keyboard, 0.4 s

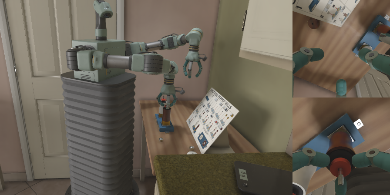R 146 462 1175, 0 100 0, -87 0 -50, 36, tips 0 -27 132, 22 12 132, -23 12 132. L 296 279 1281, 0 100 0, -39 0 -92, 60, tips 0 38 146, 33 -19 147, -33 -19 147. Base. Camera 605, 1 33 95, 100 -4 0

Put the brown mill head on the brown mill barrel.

R> a2 r33 s3 index 1 0 1 middle 0 1 1 L> d7 f8 w16 q3
